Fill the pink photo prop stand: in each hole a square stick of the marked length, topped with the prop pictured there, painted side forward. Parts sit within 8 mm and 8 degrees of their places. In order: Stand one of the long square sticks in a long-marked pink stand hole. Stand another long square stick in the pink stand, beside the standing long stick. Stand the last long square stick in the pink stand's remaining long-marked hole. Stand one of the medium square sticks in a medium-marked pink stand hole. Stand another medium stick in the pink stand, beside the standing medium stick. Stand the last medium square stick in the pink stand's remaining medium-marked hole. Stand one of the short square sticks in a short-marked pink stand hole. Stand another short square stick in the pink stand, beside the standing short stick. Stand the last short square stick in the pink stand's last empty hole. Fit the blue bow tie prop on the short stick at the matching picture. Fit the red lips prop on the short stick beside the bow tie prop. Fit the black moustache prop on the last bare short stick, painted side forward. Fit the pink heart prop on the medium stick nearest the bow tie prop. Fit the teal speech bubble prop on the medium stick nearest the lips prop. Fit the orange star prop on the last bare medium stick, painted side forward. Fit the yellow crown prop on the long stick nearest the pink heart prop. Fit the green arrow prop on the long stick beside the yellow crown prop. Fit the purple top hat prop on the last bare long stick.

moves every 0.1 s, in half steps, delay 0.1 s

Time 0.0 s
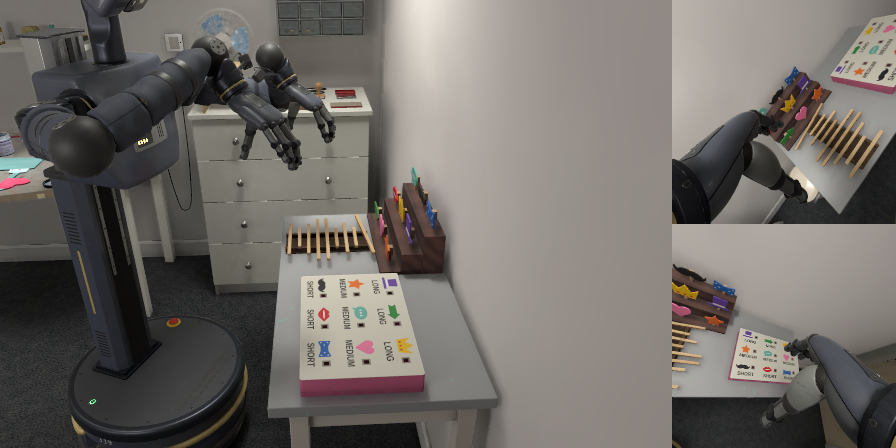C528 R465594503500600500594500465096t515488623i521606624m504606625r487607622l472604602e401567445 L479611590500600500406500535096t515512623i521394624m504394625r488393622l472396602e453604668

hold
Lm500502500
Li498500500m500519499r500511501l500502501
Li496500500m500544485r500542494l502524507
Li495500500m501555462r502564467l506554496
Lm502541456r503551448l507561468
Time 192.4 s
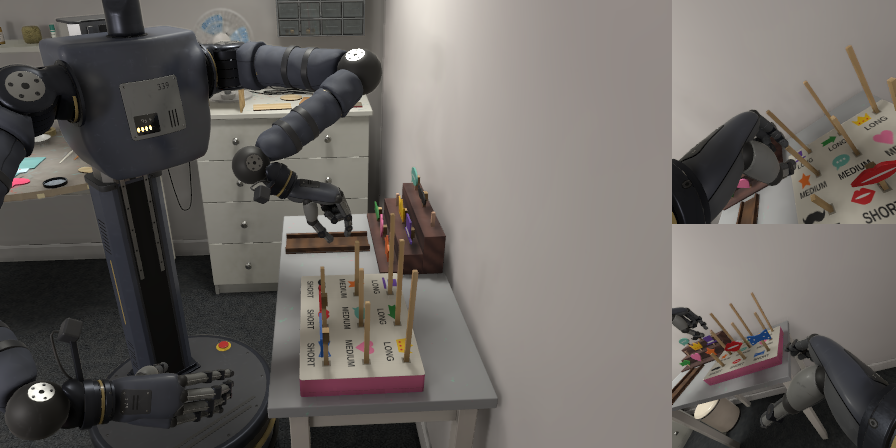C528 R442648408530546584595492471096t515488623i521606624m504606625r487607622l472604602e347605421 L501628493534594501406534495011t515472624i515435626m506456574r490460566l479461560e513556540

L552486594
L560498591e522484615
L566504589e512484619
L569510584e505500634
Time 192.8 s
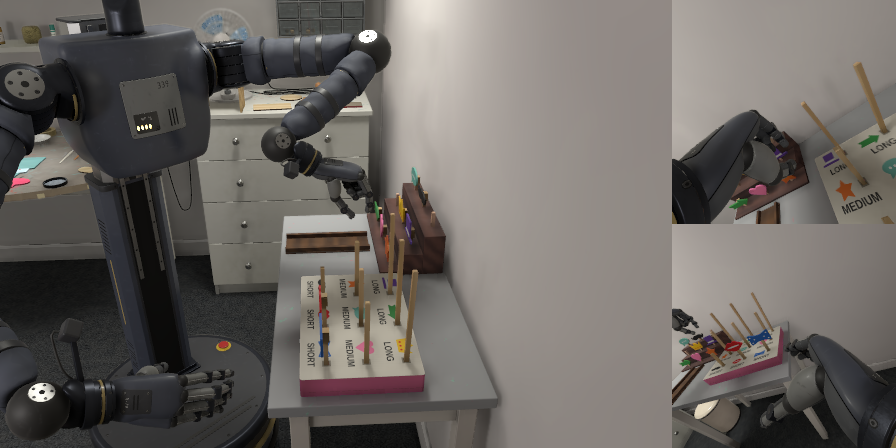C528 R442648408529546584595492471096t515488623i521606624m504606625r487607622l472604602e347605421 L514627513534594501406534495011t515472624i515435626m506456574r490460566l479461560e518551565

L571514580e495528649
L573516582500500500500e477544656
L571516584e461546654
Re498502502 L570512586e444540643
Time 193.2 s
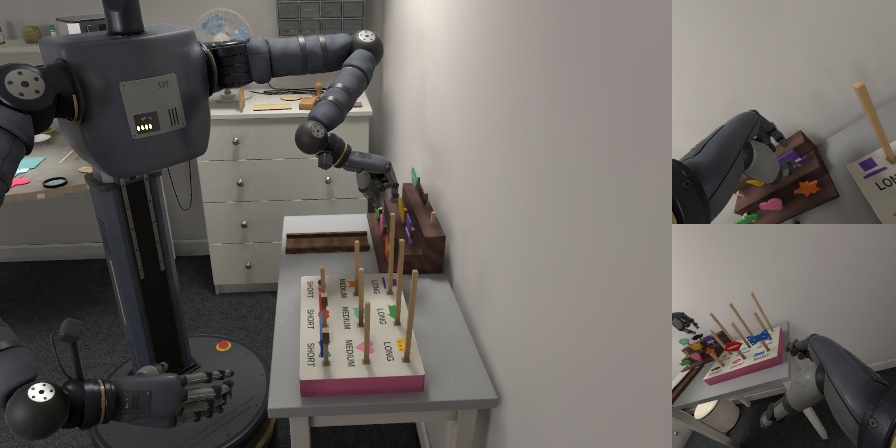C528 R442648408530546584595492471096t515488623i521606624m504606625r487607622l472604602e347605421 L528629529533594502406533495011t515472624i515435626m506456574r490460566l479461560e516557590

L568508589e435524628
L564504591
L560504593
L558502593
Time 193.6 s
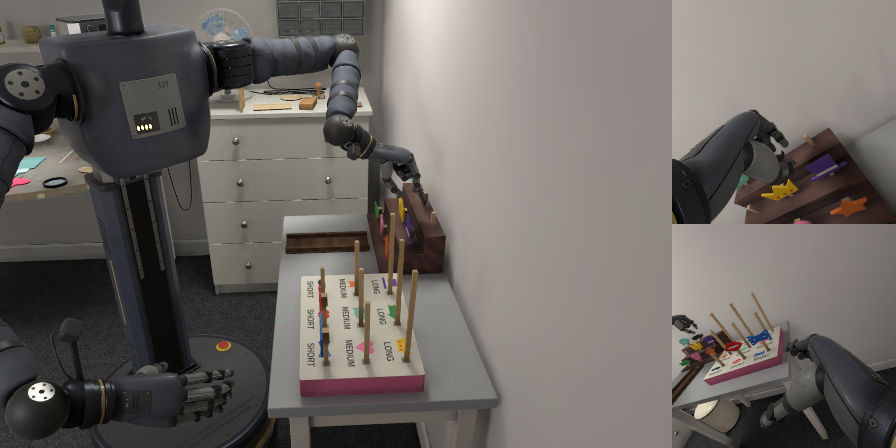C528 R442648408530546584595492471096t515488623i521606624m504606625r487607622l472604602e347605422 L543631549534594502406534495011t515472624i515435626m506456574r490460566l479461560e503562619

L554504590
L542510573
L530518552
L518524529
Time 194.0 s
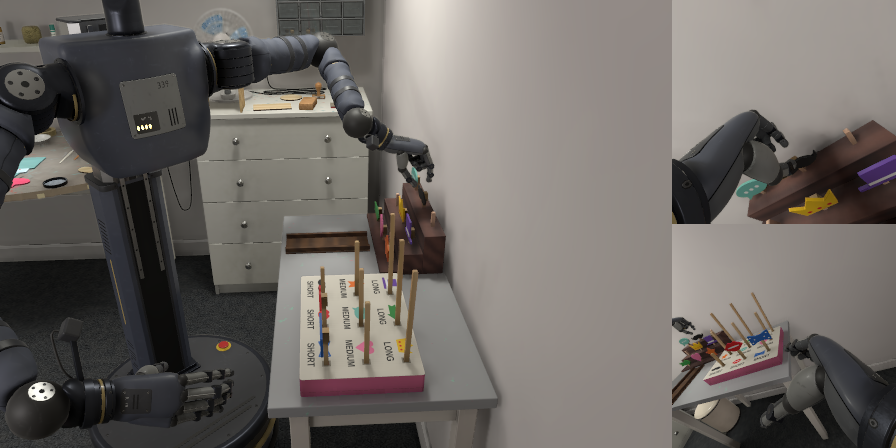C528 R442648409530546584595492471096t515488623i521606624m504606625r487607622l472604602e347605422 L554634568534594501406534496011t515472624i515435626m506456574r490460566l479461560e487563635

L507526511
L502516502
hold
hold
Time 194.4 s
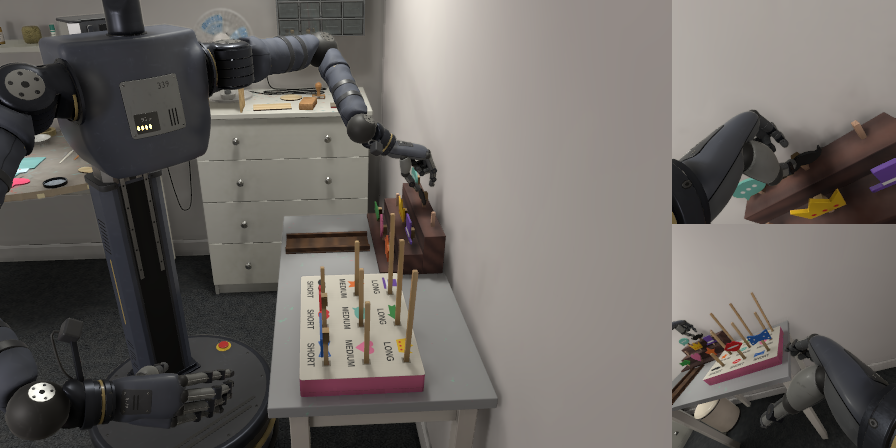C528 R442648408530546584595492471096t515488623i521606624m504606625r487607622l472604602e347605422 L555637569534594502406534495011t515472624i515435626m506456574r490460566l479461560e488563634

hold
hold
L500510498
L500522498
L500526500
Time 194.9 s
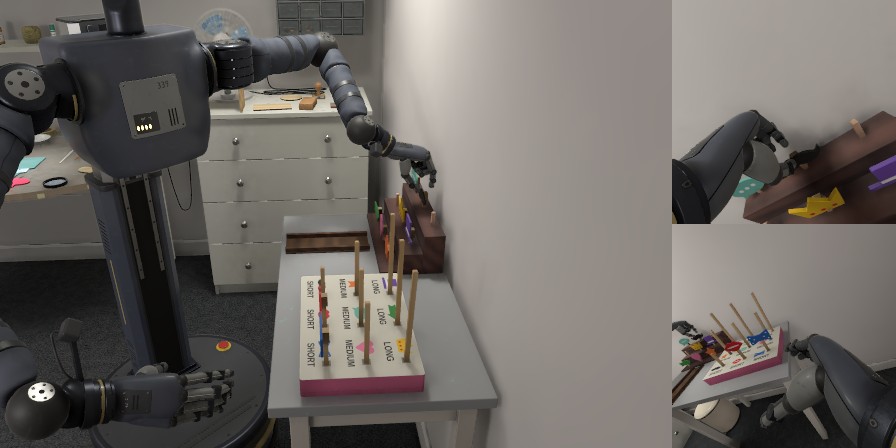C528 R442648408530546584595492471096t515488623i521606624m504606625r487607622l472604602e347605422 L555639569534594502406534495011t515472624i515435626m506456574r490460566l479461560e488563634

L500526502
L498516500
hold
hold
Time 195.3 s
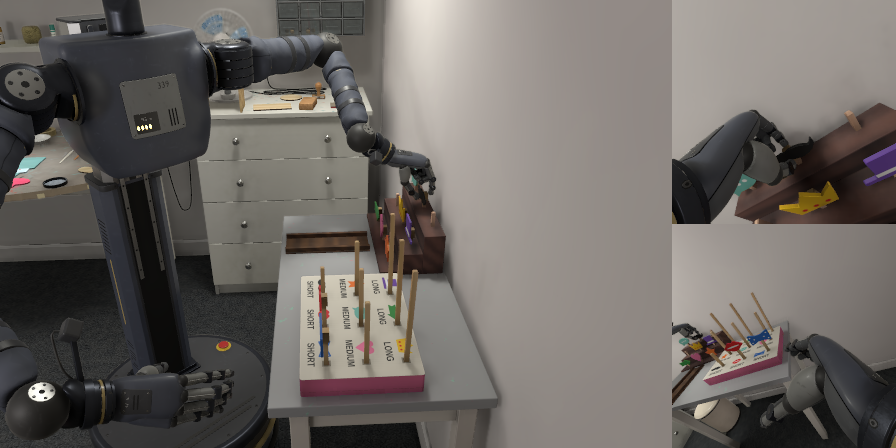C528 R442648408530546584595492471096t515488623i521606624m504606625r487607622l472604602e347605421 L555643569534594502406534495011t515472624i515435626m506456574r490460566l479461560e491563631

Lt500497501i500506500
Lt500496501i500507500
Lt500495500i500507499
Lt500494499i500502499
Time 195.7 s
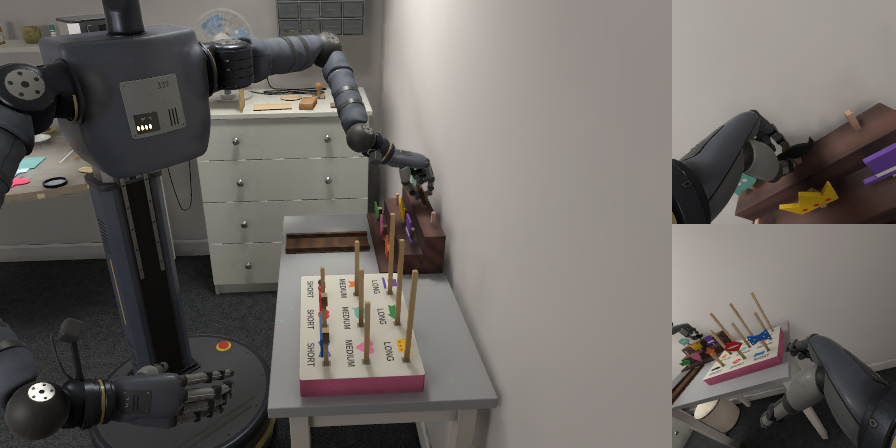C528 R442648408530546584595492471096t515488623i521606624m504606625r487607622l472604602e347605422 L555643569534594502406534495007t515469625i515438626m506456574r490460566l479461560e491563631

hold
Lt501494498i502509497l500500499
Lt501489497i502516496m500500497r500500497l500500497
Lt501485495i503520494l501500497
Lm500500497r500500497
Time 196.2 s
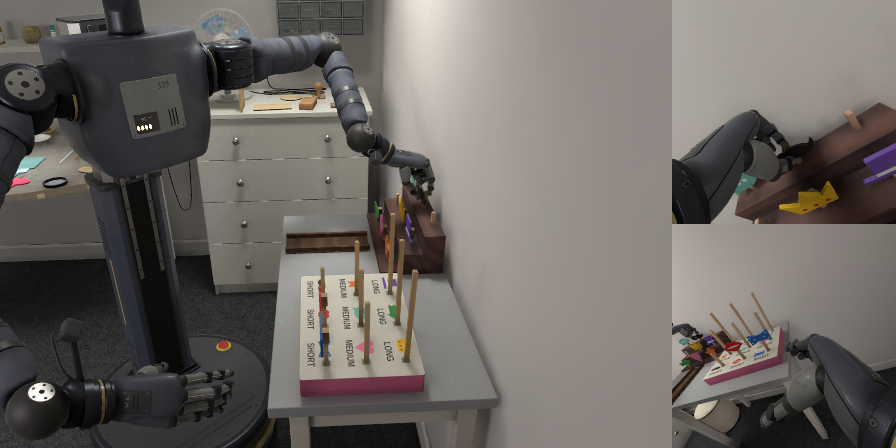C528 R442648408530546584595492471096t515488623i521606624m504606625r487607622l472604602e347605422 L555643569534594502406534495004t515467624i516439626m506456574r490460565l478461559e491563631

Lt502484495m500500497r500500497l501499497
Lt502485495m500500497
Lm500500497r500500497
Lm500500497r500500497l500500498
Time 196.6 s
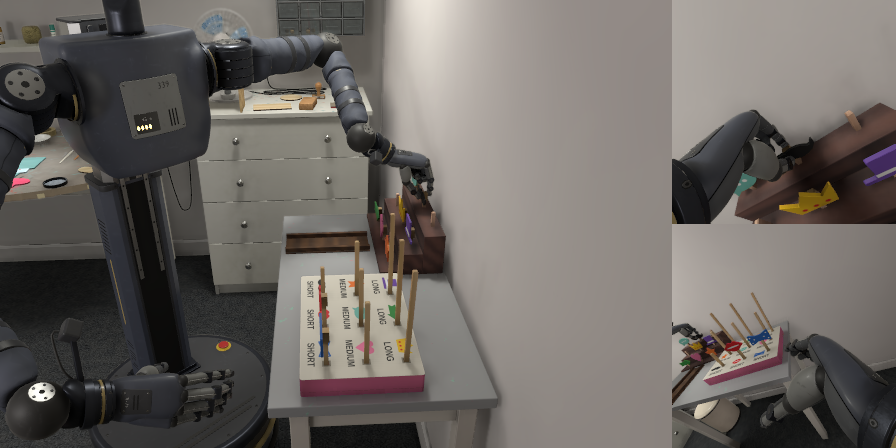C528 R442648408530546584595492471096t515488623i521606624m504606625r487607622l472604602e347605422 L555643569534594502406534495003t515466624i515440626m506456569r490460560l479460555e491563631

L500498500
L500488500m500500497r500499497l500500498
L498474500
L498460500500500498500m500500497l500499498
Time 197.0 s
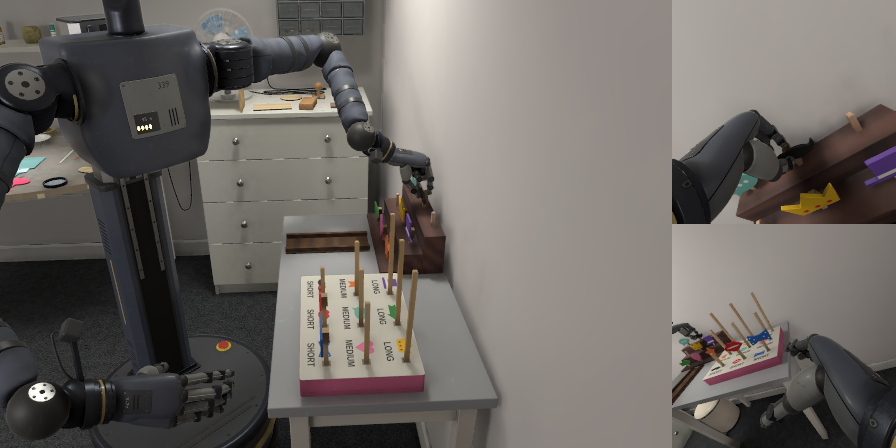C528 R442648408529546584595492471096t515488623i521606624m504606625r487607622l472604602e347605422 L555642569534594502406534495004t515467624i516441626m506456566r490459558l479460553e491563632

L498450498
L493452493t502484495m500499498r499499499l500499499
L486464481
L471484460500500502500
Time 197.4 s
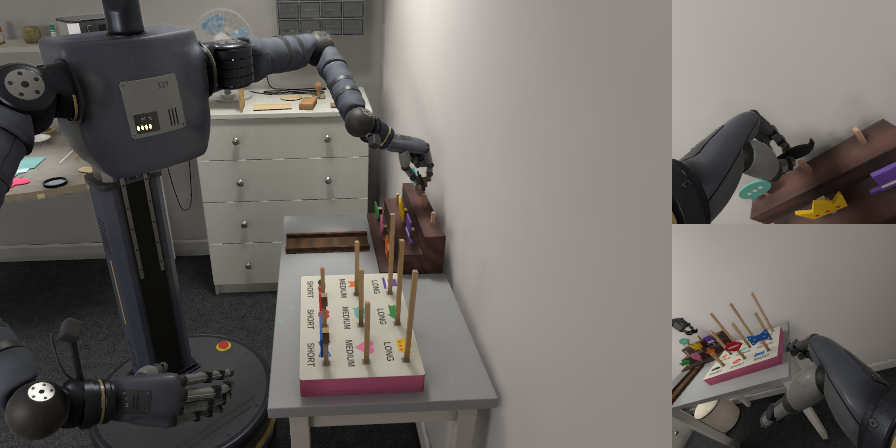C528 R442648408530546584595492471096t515488623i521606624m504606625r487607622l472604602e347605422 L554632568534594501406534495004t515467624i516441626m506455563r490459556l478459551e486563635

L453500442r500498499l500499500
L440508427500500502500
L433508419500500504500
L429510420
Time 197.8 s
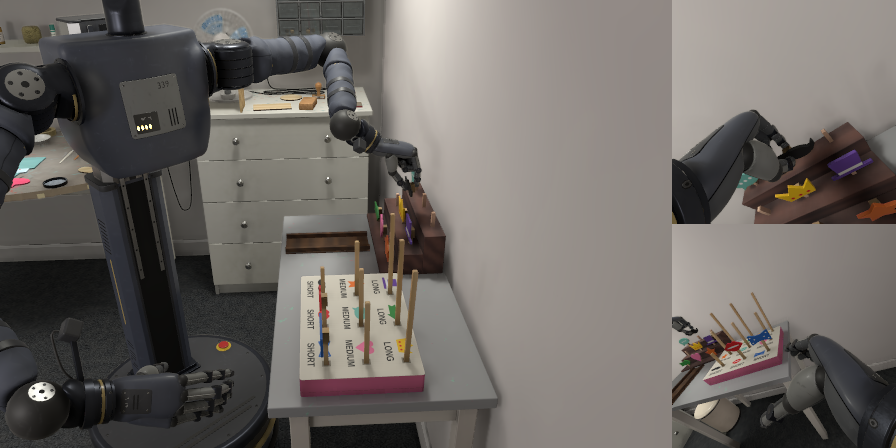C528 R442648408530546584595492471096t515488623i521606624m504606625r487607622l472604602e347605421 L543632554533594501406533495004t515467624i516441626m506455563r490457556l478458551e494563629

L425510422500500502500
L423508422500500504500e566508400
L423508424e561510386
L424508426500500502500e552514377
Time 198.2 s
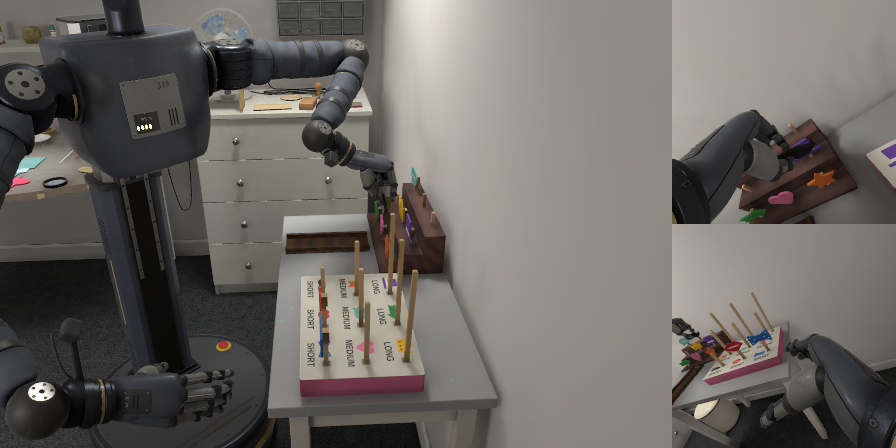C528 R442648408530546584595492471096t515488623i521606624m504606625r487607622l472604602e347605421 L526633537531595501405531495004t515467624i516441626m506455563r490457555l478458551e509565609

L423508424500500504500e540524374
L425508422e529528371
L429510420500500504500e515530368
L433510415498502504500e504506359
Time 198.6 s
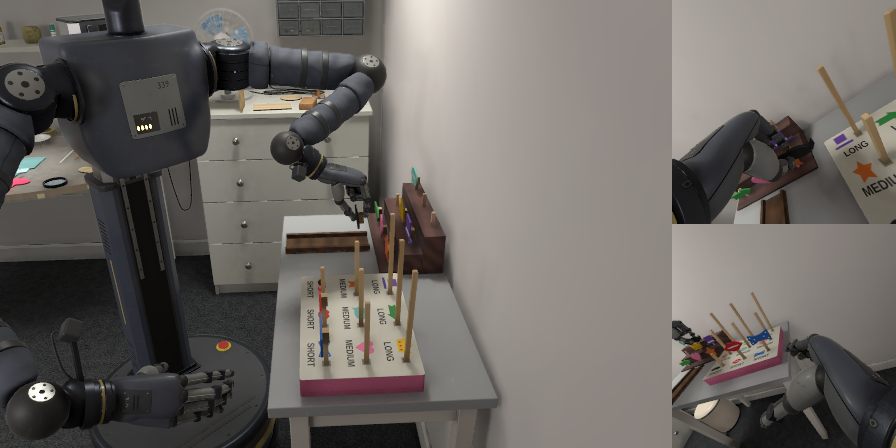C528 R442648408529546584595492471096t515488623i521606624m504606625r487607622l472604602e347605422 L509635520529596501404529495004t515467624i516441626m506455563r490457555l478458551e518569581

L436508413e491486350
L442506411500500502500e480480357
L446508412500500504500e470494380
L456514427e471508412
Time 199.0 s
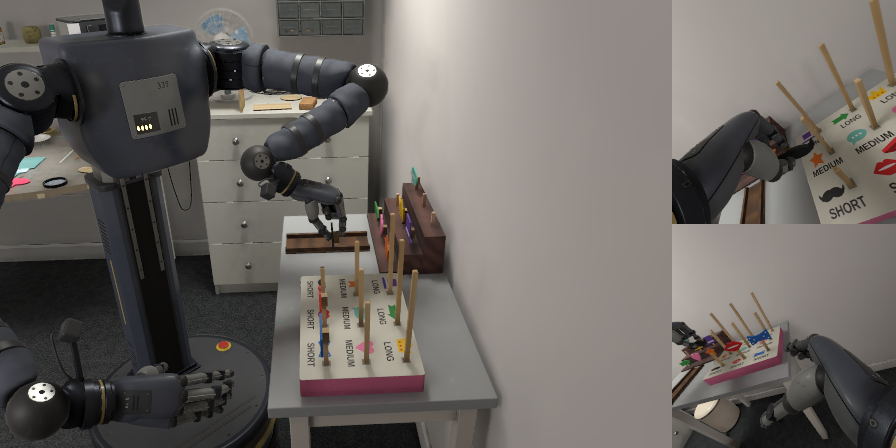C528 R442648408530546584595492471096t515488623i521606624m504606625r487607622l472604602e347605421 L496637501527596501404527495004t515467624i516441626m506455563r490457555l478458551e516569550

L468522449e475520442
L484524471e485516469
L495524488
L498516498
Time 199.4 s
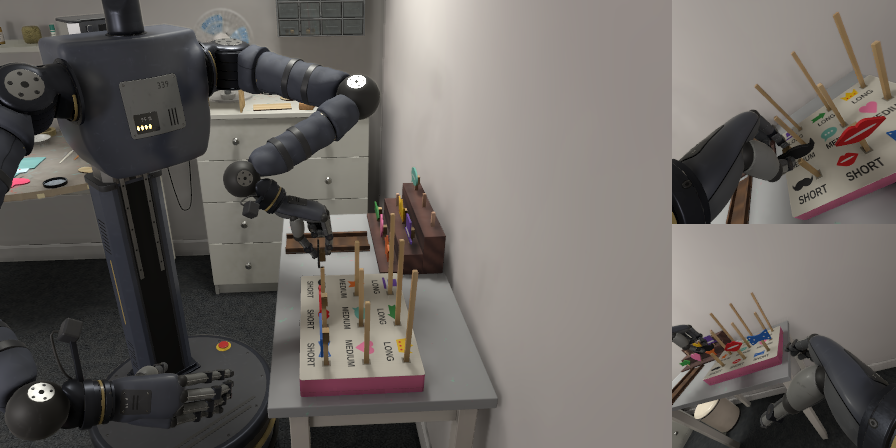C528 R442648408530546584595492471096t515488623i521606624m504606625r487607622l472604602e347605421 L490642491526596501404526495004t515467624i516441626m506455563r490457555l478458551e510572535

hold
hold
hold
hold
L502504500500500504500
